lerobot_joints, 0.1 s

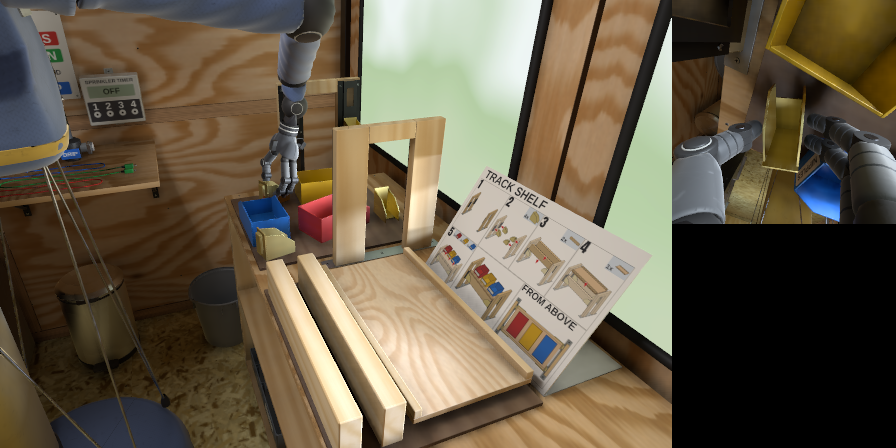R joints 82 -1 -116 71 -63 17 -116, 698 184 64, -28 8 -96, 16 -98 -14, 57, tips 0 -40 177, 15 39 178, -15 39 178. Torso joints 870. Base. Camera 173 -1077 661, 45 75 -48, 86 -51 0
{"j1.pos": 82.3, "j2.pos": -0.8, "j3.pos": -115.6, "j4.pos": 71.4, "j5.pos": -63.2, "j6.pos": 17.4, "j7.pos": -116.5, "grip.pos": 37, "thumb_x.pos": 0.0, "thumb_y.pos": -40.1, "thumb_z.pos": 176.5, "index_x.pos": 15.2, "index_y.pos": 39.3, "index_z.pos": 178.1, "middle_x.pos": -15.2, "middle_y.pos": 39.0, "middle_z.pos": 177.8, "t1.pos": 869.9, "forward.pos": 0.0, "left.pos": 0.0, "turn_left.pos": 0.0}

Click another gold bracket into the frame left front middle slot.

{"j1.pos": 82.1, "j2.pos": -0.7, "j3.pos": -115.7, "j4.pos": 71.5, "j5.pos": -62.9, "j6.pos": 17.0, "j7.pos": -116.5, "grip.pos": 32, "thumb_x.pos": 0.0, "thumb_y.pos": -35.2, "thumb_z.pos": 176.5, "index_x.pos": 15.2, "index_y.pos": 34.4, "index_z.pos": 178.1, "middle_x.pos": -15.2, "middle_y.pos": 34.1, "middle_z.pos": 177.8, "t1.pos": 870.1, "forward.pos": 0.0, "left.pos": 0.0, "turn_left.pos": 0.0}
